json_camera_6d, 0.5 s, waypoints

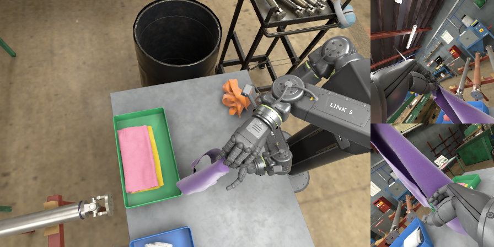R 122 188 749, -66 74 -14, -75 -63 21, 32, tips 13 17 104, 18 61 105, 3 62 105, -11 62 102, -23 64 92. L 88 79 537, -48 72 50, 47 -26 84, 0, tips 13 -36 105, 20 -41 105, 2 -39 105, -11 -38 102, -24 -40 92. Base. Camera 1809, 6 -37 -93
{"right": {"position": [0.122, 0.188, 0.749], "rotation": [-0.063, -0.244, -0.968, -0.748, -0.630, 0.208], "gripper": 0.032, "thumb": [0.013, 0.017, 0.104], "index": [0.018, 0.061, 0.105], "middle": [0.003, 0.062, 0.105], "ring": [-0.011, 0.062, 0.102], "little": [-0.023, 0.064, 0.092]}, "left": {"position": [0.088, 0.079, 0.537], "rotation": [-0.735, -0.644, 0.213, 0.475, -0.264, 0.840], "gripper": 0.000, "thumb": [0.013, -0.036, 0.105], "index": [0.020, -0.041, 0.105], "middle": [0.002, -0.039, 0.105], "ring": [-0.011, -0.038, 0.102], "little": [-0.024, -0.040, 0.092]}, "base": [0.000, 0.000, 0.000]}

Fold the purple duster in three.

{"right": {"position": [0.122, 0.188, 0.749], "rotation": [-0.064, -0.244, -0.968, -0.748, -0.630, 0.208], "gripper": 0.032, "thumb": [0.013, 0.017, 0.104], "index": [0.018, 0.061, 0.105], "middle": [0.003, 0.062, 0.105], "ring": [-0.011, 0.062, 0.102], "little": [-0.023, 0.064, 0.092]}, "left": {"position": [0.087, 0.079, 0.537], "rotation": [-0.735, -0.643, 0.214, 0.475, -0.263, 0.840], "gripper": 0.000, "thumb": [0.014, -0.053, 0.098], "index": [0.017, -0.031, 0.101], "middle": [0.003, -0.033, 0.103], "ring": [-0.011, -0.038, 0.102], "little": [-0.024, -0.040, 0.092]}, "base": [0.000, 0.000, 0.000]}
